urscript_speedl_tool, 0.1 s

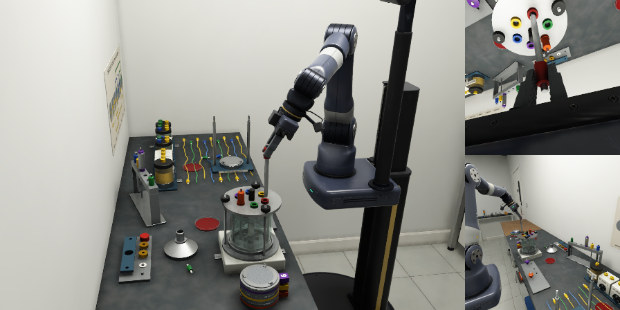R 102 499 1189, -48 88 -1, 1 -1 -100, 19. Base. Camera 1713, 0 39 92, 100 0 0

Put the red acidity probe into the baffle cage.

speedl(in_tool([0.016, -0.003, 0.049, 0.00, 0.00, 0.00]), a=5)
rq_move(230)
set_base([0.000, 0.000, 0.00])
